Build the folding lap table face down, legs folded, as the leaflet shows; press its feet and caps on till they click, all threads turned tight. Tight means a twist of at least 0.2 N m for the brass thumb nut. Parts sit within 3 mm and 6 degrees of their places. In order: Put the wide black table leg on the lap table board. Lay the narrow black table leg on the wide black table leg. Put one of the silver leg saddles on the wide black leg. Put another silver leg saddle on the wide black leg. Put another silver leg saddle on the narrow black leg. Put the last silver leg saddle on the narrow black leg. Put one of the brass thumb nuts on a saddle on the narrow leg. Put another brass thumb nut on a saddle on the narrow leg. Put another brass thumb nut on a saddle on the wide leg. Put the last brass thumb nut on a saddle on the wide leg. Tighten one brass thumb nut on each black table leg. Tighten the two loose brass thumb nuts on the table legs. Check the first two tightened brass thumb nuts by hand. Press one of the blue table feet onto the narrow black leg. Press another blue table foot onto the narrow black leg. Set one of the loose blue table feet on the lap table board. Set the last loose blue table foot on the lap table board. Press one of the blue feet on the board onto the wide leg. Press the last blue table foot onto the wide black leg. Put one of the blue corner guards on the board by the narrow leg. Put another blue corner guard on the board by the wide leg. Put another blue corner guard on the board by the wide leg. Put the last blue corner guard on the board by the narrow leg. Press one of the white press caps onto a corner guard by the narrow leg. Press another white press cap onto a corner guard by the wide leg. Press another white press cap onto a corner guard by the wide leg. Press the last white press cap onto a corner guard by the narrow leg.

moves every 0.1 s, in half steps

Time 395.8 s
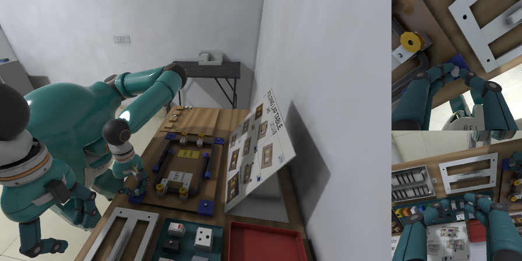C534 R443582295500600500532500595028t500477646i512522646m488522647e380555269 L444631357500600500424500435007t500512645i512488646m488488647e480557422

L500516500
L500516500t500485493i500512495m500514494
L500518500
L500520500t500482492i500514495m500516493
Lt500480490i500515494m500517493
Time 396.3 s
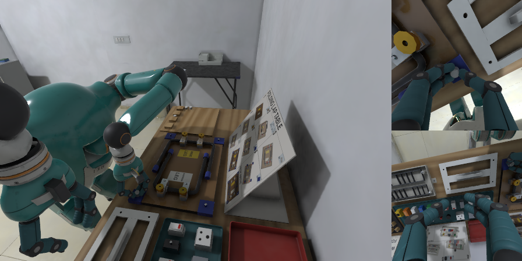C534 R443582295500600500532500595028t500477646i512522646m488522647e380555269 L444634357501600499424500435005t500511644i512489645m488489646e480558421

Lt500479489i500516493m500518492
hold
hold
L500518500
L500520500
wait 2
L500514500
L499508502
L499500502
L500492500
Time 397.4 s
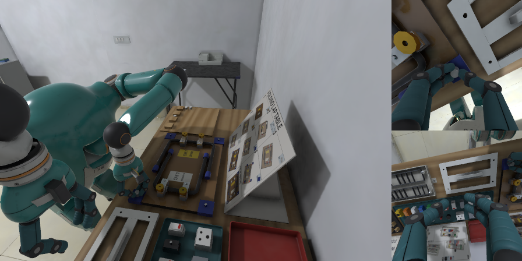C534 R443583295500600500532500595028t500477646i512522646m488522647e380555269 L444633357500600500424500435005t500511644i512489645m488488646e480558421

L500488500
L500486500500500500500t500482491i500514494m500517493
L500486500t500480490i500515494m500518492
Lt500479489i500516493m500519491
hold
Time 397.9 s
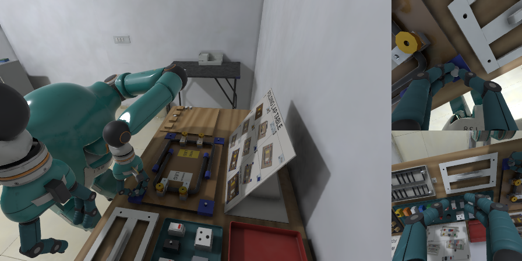C534 R443582295500600500532500595028t500477646i512522646m488522647e380555269 L444632357500600500424500435006t500511644i512488646m488488647e480558421

hold
L500496500t500484492i500512495m500515494
L500498500t500494498i500504499m500505499
Lt500501500i500499500m500499500
Lt500502500i500498500m500498500
Lt500503499i500497499m500497499
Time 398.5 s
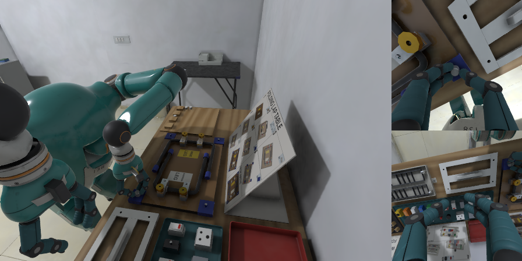C534 R443582295500600500532500595028t500477646i512522646m488522647e380555269 L444632357500600500424500435011t500513645i512486647m488485647e480557421

Lt500504499i500497499m500497499
Lt500505500i500495500m500495499
Lt500505501i500497501m500496500
L499496502t500507501i500494501m500494500
L499474502t500509500i500492500m500492500
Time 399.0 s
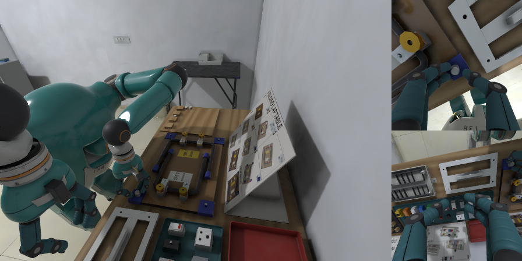C534 R443582295500600500532500595028t500477646i512522646m488522647e380555269 L444631358500600500424500435024t500521645i512480647m488479647e480557422

L501452507t500507500i500493500
L507436523500498500500m500496500
L516438547500496500500
L528460574500492500500e517470578
L536484594500490500500t500501500e520480595
